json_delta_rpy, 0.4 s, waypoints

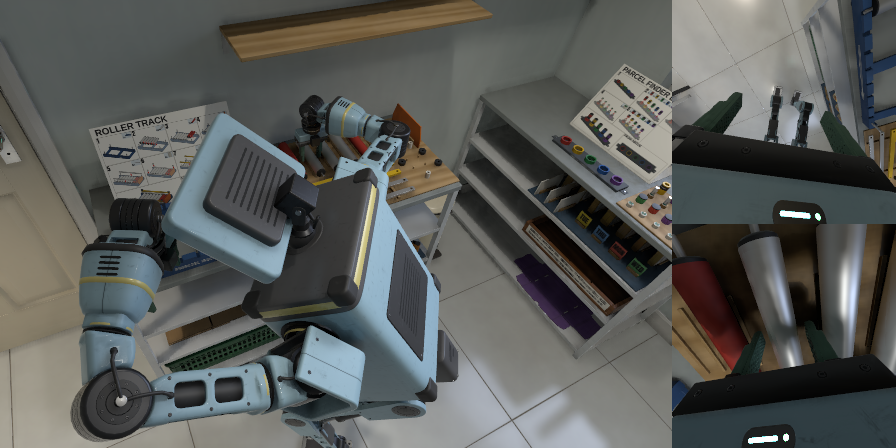R 267 -677 793, 0 0 -100, -80 -60 0, 56. L 413 129 1066, 0 0 -100, 0 -100 0, 110. Base. Camera 10 586 1880, 7 -66 -75, -98 -18 7

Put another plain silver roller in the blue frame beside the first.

{"right": {"position": {"x": 0.4, "y": 0.0, "z": -2.0}, "rotation": {"roll": 0.0, "pitch": -0.1, "yaw": 0.0}}, "left": {"position": {"x": -0.1, "y": 0.1, "z": 0.0}}, "base": {"forward": -0.1, "left": 0.0, "turn_left": 0.0}}
